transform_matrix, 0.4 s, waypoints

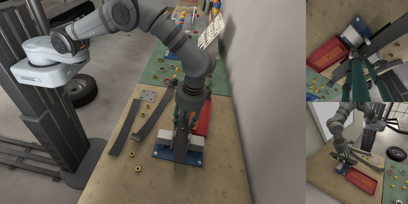R 673 -81 150, -1 13 -99, -1 -99 -13, 53. Base. Camera 633 -539 669, -14 72 -68, 98 21 2
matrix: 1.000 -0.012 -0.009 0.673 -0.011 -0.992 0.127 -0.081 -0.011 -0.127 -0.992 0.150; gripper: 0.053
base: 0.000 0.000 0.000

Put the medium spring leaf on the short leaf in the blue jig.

matrix: 1.000 -0.012 -0.008 0.672 -0.011 -0.992 0.122 -0.081 -0.010 -0.122 -0.993 0.141; gripper: 0.048
